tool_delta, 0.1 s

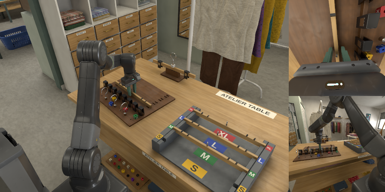R -115 802 1127, 1 100 0, -77 1 -64, 28. Base. Camera 834, -3 59 80, 100 5 0

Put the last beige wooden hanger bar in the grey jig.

R500500504
